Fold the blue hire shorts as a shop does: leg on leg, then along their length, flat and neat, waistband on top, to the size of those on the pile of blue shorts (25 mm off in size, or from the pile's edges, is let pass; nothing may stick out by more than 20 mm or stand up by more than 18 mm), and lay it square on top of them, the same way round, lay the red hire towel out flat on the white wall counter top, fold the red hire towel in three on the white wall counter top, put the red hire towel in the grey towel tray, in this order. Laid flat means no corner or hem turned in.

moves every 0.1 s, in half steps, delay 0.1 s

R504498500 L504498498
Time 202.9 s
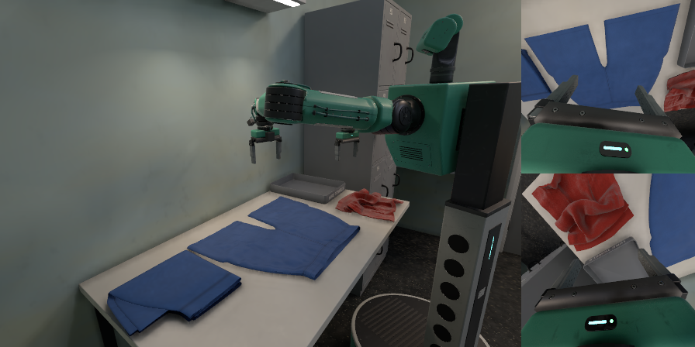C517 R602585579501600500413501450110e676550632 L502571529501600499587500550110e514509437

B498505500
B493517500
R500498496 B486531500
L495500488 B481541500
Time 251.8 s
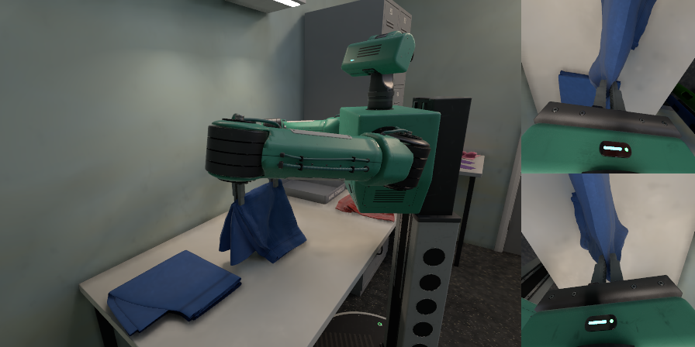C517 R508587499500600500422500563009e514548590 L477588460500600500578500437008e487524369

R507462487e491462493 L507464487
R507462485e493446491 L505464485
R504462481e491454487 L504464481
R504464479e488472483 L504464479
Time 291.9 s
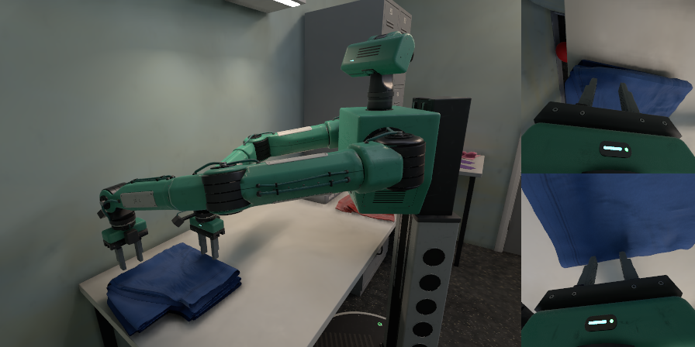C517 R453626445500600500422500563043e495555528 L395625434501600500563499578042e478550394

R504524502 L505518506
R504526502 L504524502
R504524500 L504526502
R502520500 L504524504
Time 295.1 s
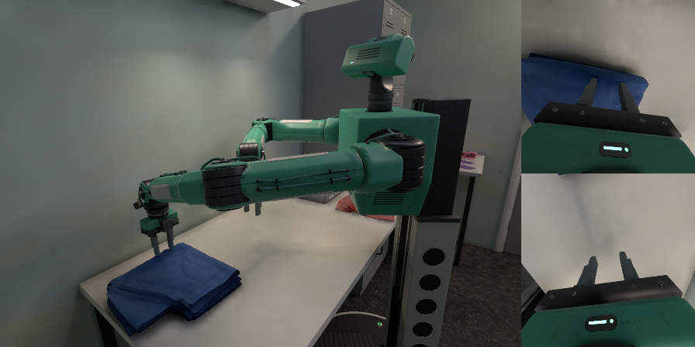C517 R488606479500600500422500563043e502544571 L412628456501600500563500578042e478548394

L502528500
L504522500
L504514500
L502506500
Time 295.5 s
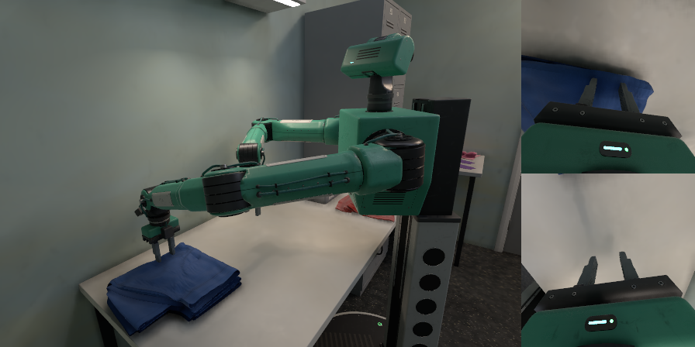C517 R487606479500600500422500563043e502544571 L412634456500600500563500578042e478552395

hold
hold
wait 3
L504490500
L504478500
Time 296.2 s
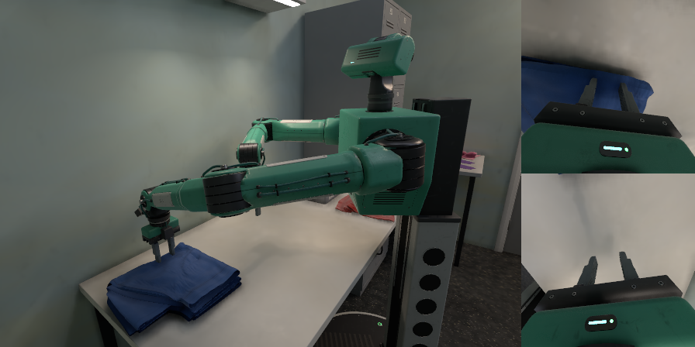C517 R488606479500600500422500563043e502544571 L412634456500600500563500578042e478553395

L504466498
L506458497e500478496
L508454495e500470496
L510450495e503474488
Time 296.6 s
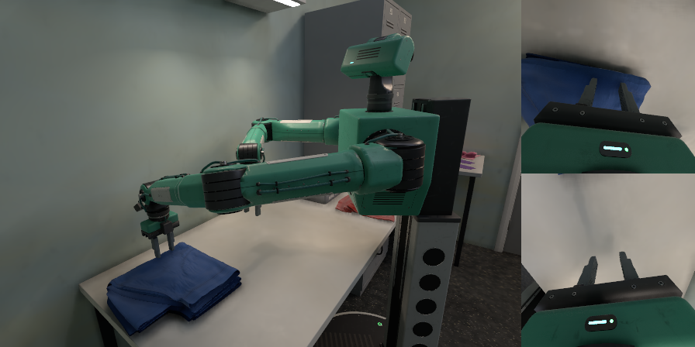C517 R487606479500600500422500563043e502544571 L413628456500600500563500578042e478549393

L513448491e502474484
L517452488
L515452488
L515468490
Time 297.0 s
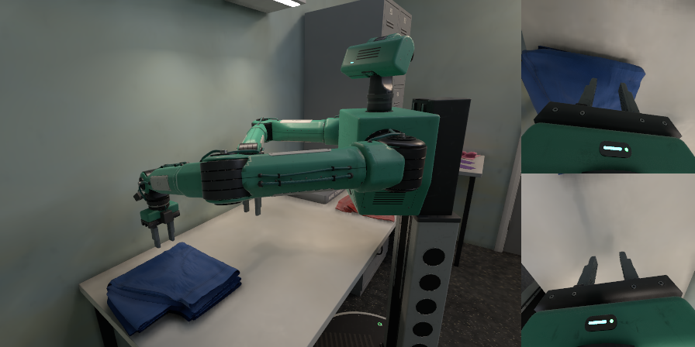C517 R487606479500600500422500563043e502544571 L415618454500600500563500578042e479542389

L510482495
L506492499
hold
hold
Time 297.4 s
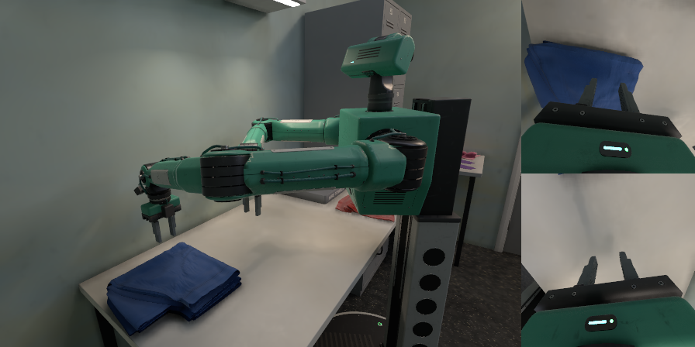C517 R487606479500600500422500563043e502544571 L417613453501600500563500578042e479540386

R509496505500494500500 L513498491
R515494511500486500500 L526498479
R520494516500480500500 L535500472
R524492518500476500500 L541500470
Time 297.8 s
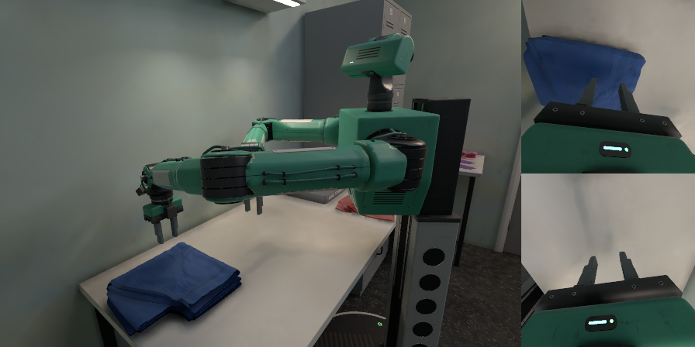C517 R490605481500600500417500555043e503543573 L421614449500600500563500578042e481539380

R526492519500474500500 L547500465
R528492521500472500500 L550500461e517492450
R531492523500470500500 L554502456e522490443
R531490525500468502500 L558500456
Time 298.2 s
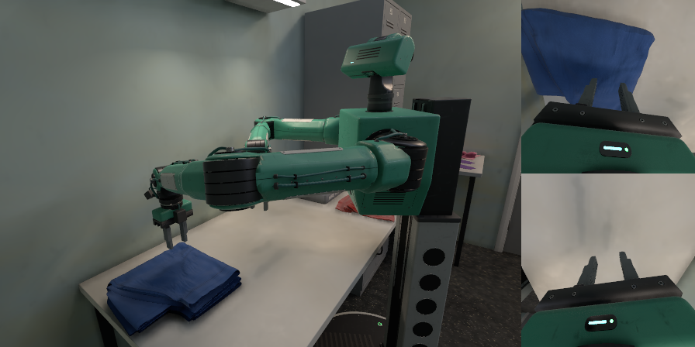C517 R494604485500600500408500540043e505543576 L430614442500600500563500578042e484538371

R533490525500466502500 L562500453500500500500
R535492527500464500500 L561502451
R535492527500464498500 L561502449
R533490527500464500500 L561502451e534496444
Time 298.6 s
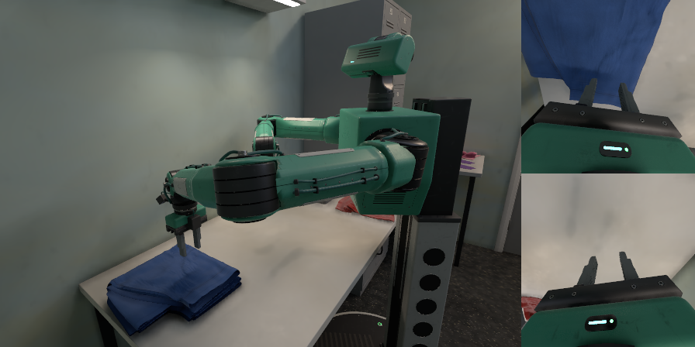C517 R502602491500600500401500511043e509542584 L444615430500600500563500578042e493537354

R533490527500464500500 L561502451e535496448
R533490527500466500500 L562500453e535498452
R533492525500468500500 L558500454
R533492525502468500500 L556500456
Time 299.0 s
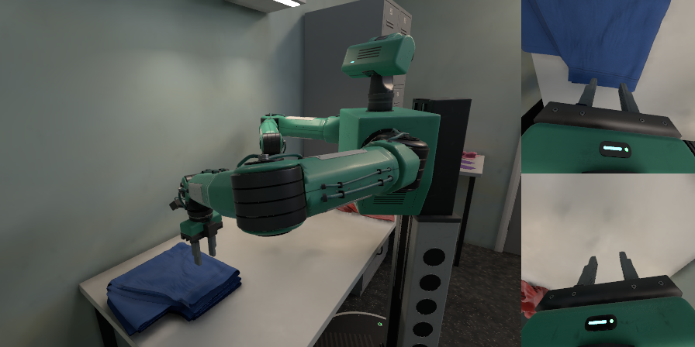C517 R508601496500600500401500488043e512541589 L455615421500600500563500578042e499536344

R531492523502470500500 L552500460
R526492519500474500500 L548500463
R524492520500476500500 L543500467
R522494518500478500500 L537500472
